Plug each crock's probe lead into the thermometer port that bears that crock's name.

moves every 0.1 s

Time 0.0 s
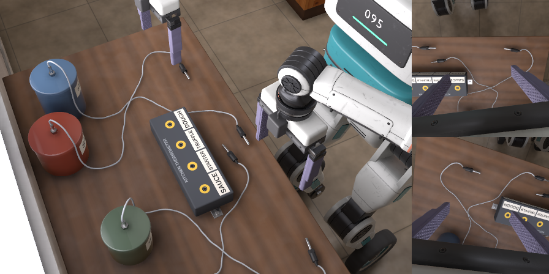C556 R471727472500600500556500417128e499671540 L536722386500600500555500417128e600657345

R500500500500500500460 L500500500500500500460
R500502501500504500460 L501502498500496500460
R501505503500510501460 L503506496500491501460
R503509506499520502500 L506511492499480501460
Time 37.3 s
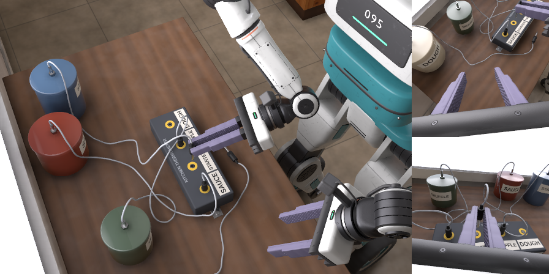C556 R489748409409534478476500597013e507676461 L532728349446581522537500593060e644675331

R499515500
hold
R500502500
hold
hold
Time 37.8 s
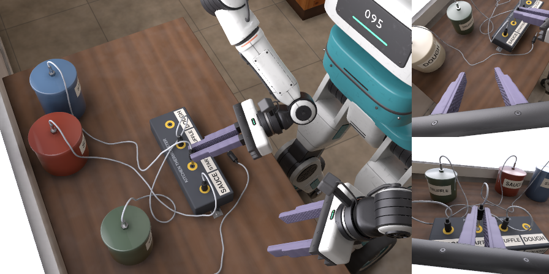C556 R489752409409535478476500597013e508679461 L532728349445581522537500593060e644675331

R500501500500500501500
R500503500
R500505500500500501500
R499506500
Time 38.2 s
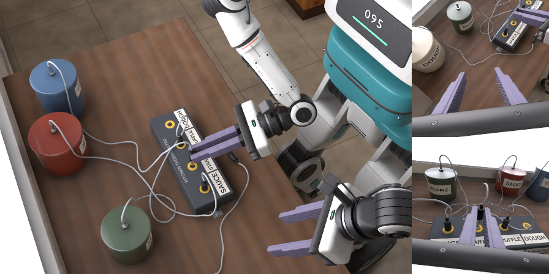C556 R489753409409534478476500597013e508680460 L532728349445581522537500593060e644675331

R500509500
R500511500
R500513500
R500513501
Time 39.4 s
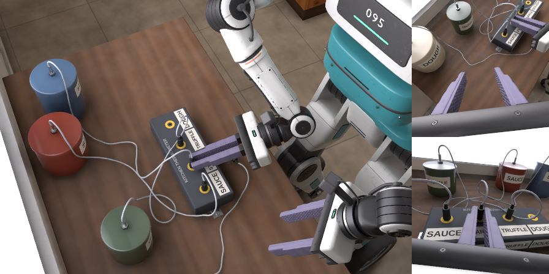C556 R489762409407530478477501597013e510689458 L532728349445581522537500593060e644675331

R500507500
R500503500
R500499500
R500498500
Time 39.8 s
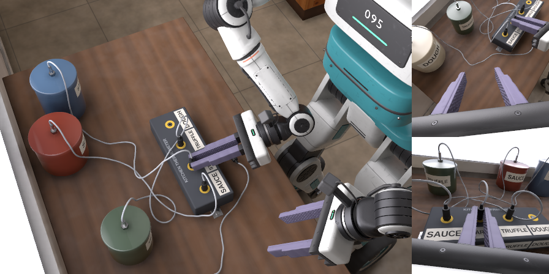C556 R489762409408532478476500597013e509687459 L532728349445581522537500593060e644675331

hold
hold
R500500500
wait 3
R500500500500500500512
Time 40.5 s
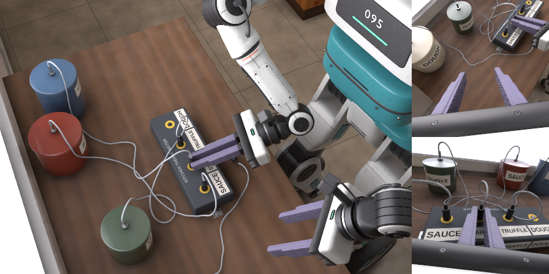C556 R488762409409534478476500597013e509687459 L532728349445581522537500593060e644675331

hold
hold
hold
hold
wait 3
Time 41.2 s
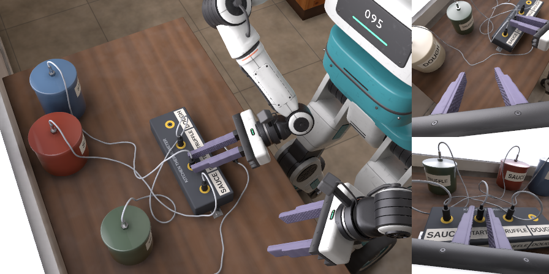C556 R488762409409534478476500597025e509687459 L532728349445581522537500593060e644675331

R507497502
R515492504500500499500
R524486506501499495500
R530483508503498490500
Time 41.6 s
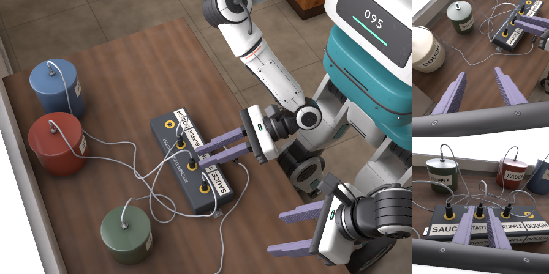C556 R495758410410537477476500597025e509685459 L532728349445581522537500593060e644675331

R527483506505491485500
R520486502507483481500
R514488500509479480500
R511490499510478481517e481463556
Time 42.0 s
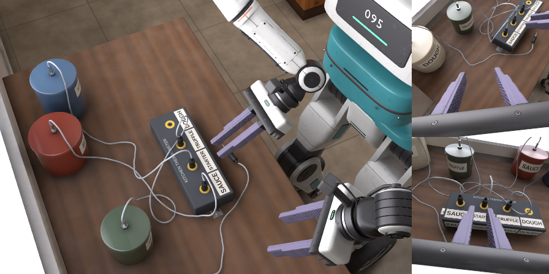C556 R504752412429561465456499590025e501671473 L532728349445581522537500593060e644675331

R508490501511477482500e487467558
R507491504512477483500e492473557
R508491506513476485500e497478549
R508492507514476486500
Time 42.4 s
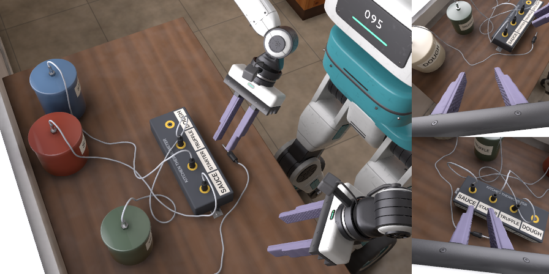C556 R507748413456580459431499572029e497659497 L532728349445581522537500593060e644675331

R508494508515476488500
R508497508517476489500
R508499508518476491500
R507500507518475492500
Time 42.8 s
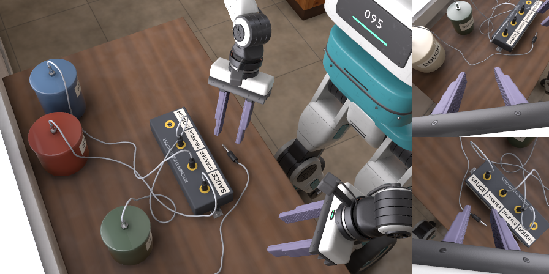C556 R510746416485594469410499543042e498655503 L532728349445581522537500593060e644675331

R506502506518475494500
R505503505519475496500
R504505504519475498500
R503507504519475500500
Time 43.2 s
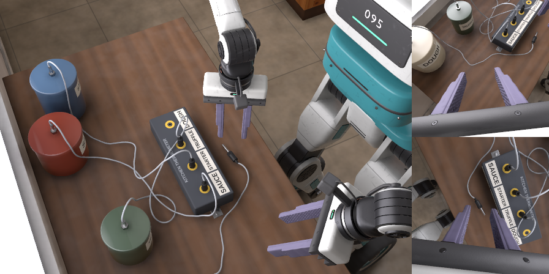C556 R513747419500600497400500503042e498658492 L532728349445581522537500593060e644675331

R502510504519475502500
R502513504518475503500
R502518503516475504500
R501522503514476506500
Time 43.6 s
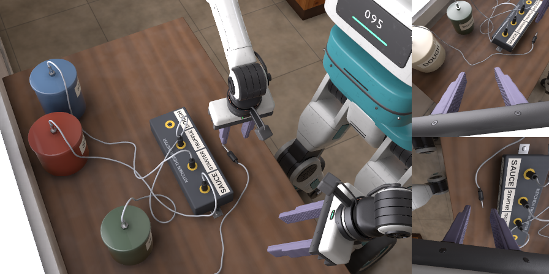C556 R514753421492597523406500465042e503662474 L532728349446581522537500593060e644675331

R501525502510480505500
R500525502505485503500
R500520501501491501500
R500514501
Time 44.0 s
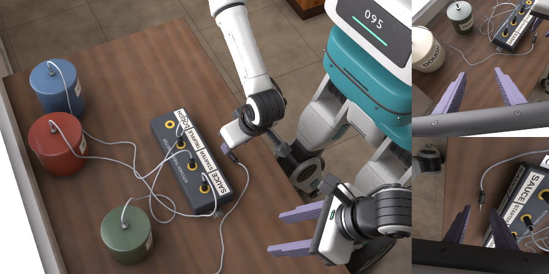C556 R514763422481594529417500445042e506667467 L532728349446581522537500593060e644675331

R500507499
hold
R500500500
hold
R500501500
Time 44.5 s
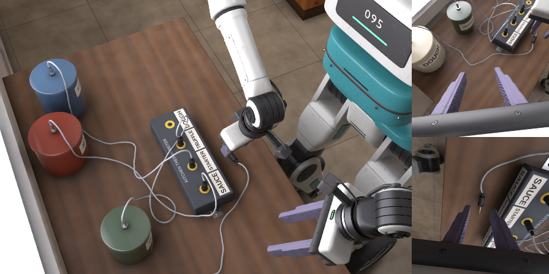C556 R514764421481594528417500444042e506668466 L532728349445581522537500593060e644675331

R500507500
R500514500
R500521500500501500500e502509494
R500523500
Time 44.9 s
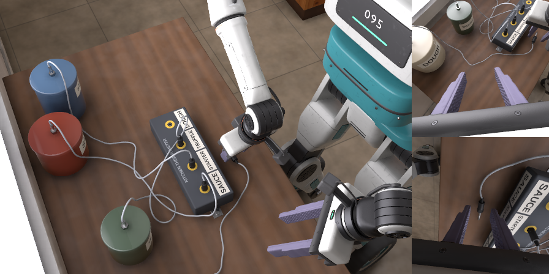C556 R514770421481594529417500445042e506671465 L532728349446581522537500593060e644675331

R500518500
R500511500
R500505500
hold
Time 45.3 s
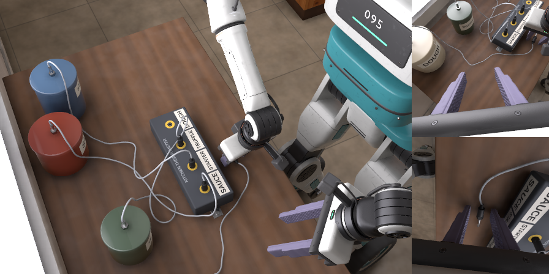C556 R514776421481594529416500445042e506674464 L532728349445581522537500593060e644675331

hold
R500500500500500500460
R500500500500500500460
R500500500500500500460
hold
R500500500500500500479
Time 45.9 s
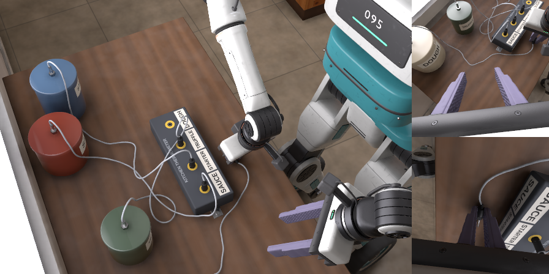C556 R514776421481594529416500445013e506674464 L532728349445581522537500593060e644675331

hold
hold
hold
R499492500
R498483500
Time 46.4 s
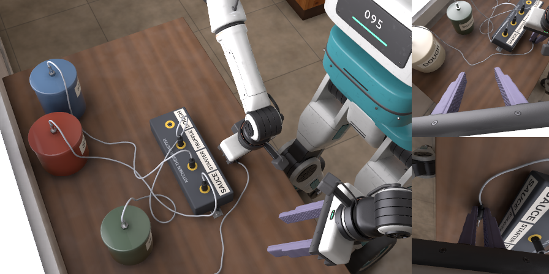C556 R514775421481594529416500445013e506674464 L532728349445581522537500593060e644675331

R494469499498500498500
R489458498495500496500
R481453498489500493500
R476454499484500489500
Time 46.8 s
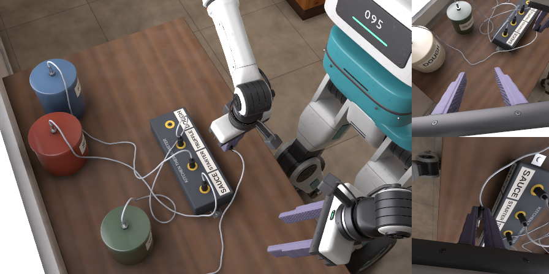C556 R510761421485596523417500445013e502665475 L532728349445581522537500593060e644675331

R473458500480501487500
R471463500478503486500
R471468502477505486500
R472473504476507486500
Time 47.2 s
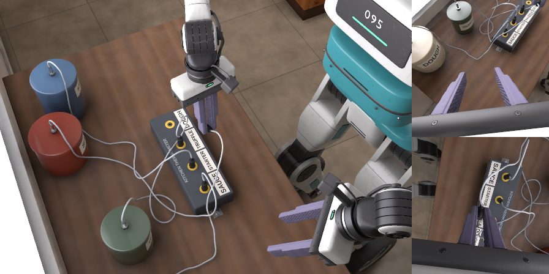C556 R497741421507599488414500448013e494665503 L532728349445581522537500593060e644675331

R474477506475509486500e498518560
R475480507475510487500
R477483508474511489500
R479486510473512490500
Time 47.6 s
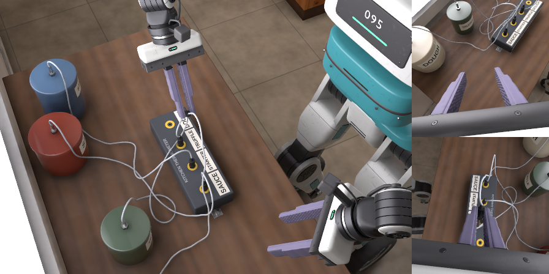C556 R486732423521584450408500461013e495674529 L532728349445581522537500593060e644675331

R481488512473512490500
R483490514473513492500
R486493516473515494500
R488497518474516495500
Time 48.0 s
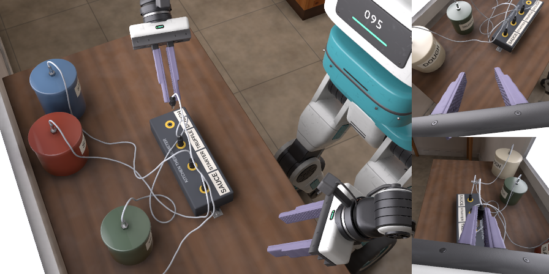C556 R479728429516554417402500481013e504686551 L532728349445581522537500593060e644675331

R490504520480520498500
R492512520487523500500
R497523516493520500500
R498534511497516500500
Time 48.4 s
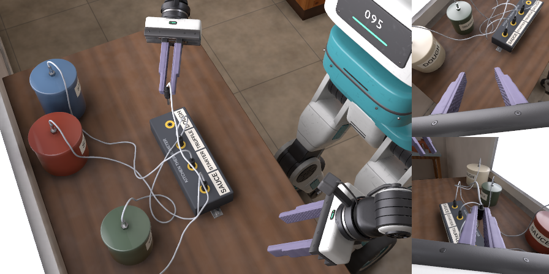C556 R475733438489534407401500511013e516690565 L532728349445581522537500593060e644675331

R498539507500511500500
R498539504501505500500
R499534501
R500524500
